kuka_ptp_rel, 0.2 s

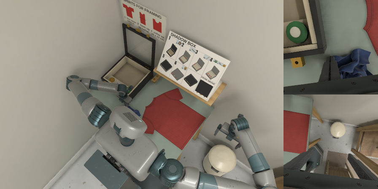R joints 79 69 -77 123 -92 95 -127, 480 -376 279, 0 0 -100, 1 -100 0, 128. L joints 25 72 -63 126 54 -72 54, 360 399 22, 0 0 -100, 0 -100 0, 2. Torso joints 823. Base. Camera -76 -301 1565, 33 37 -87, 63 -77 -9

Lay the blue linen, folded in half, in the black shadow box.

L: PTP_REL {A1 0.87, A2 1.38, A3 0.85, A4 1.63, A5 1.72, A6 -0.98, A7 -0.04}
L: GRIP(1.8)
